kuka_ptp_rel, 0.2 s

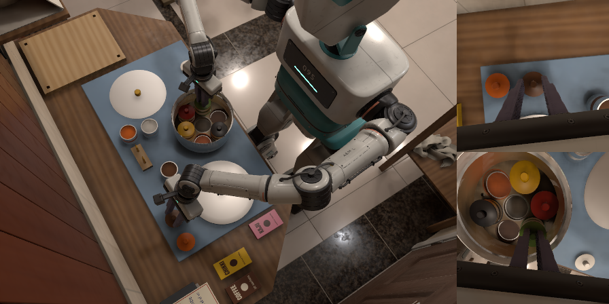R joints 97 57 -99 128 -89 85 -120, 351 -215 82, 0 0 -100, 18 -98 0, 14. L joints 99 7 -120 61 -83 59 -125, 641 60 45, 31 0 -95, 0 -100 0, 36. Torso joints 344. Base. Camera 711 334 1259, -26 -27 -93, -82 57 6

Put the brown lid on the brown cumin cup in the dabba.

R: PTP_REL {A1 -0.17, A2 -0.16, A3 -1.49, A4 -0.07, A5 -1.08, A6 -1.25, A7 0.10}
R: GRIP(0.3)
L: PTP_REL {A1 -0.57, A2 -0.13, A3 -0.27, A4 -0.01, A5 -0.43, A6 -0.53, A7 0.39}
SET_torso({t1 -1.5})
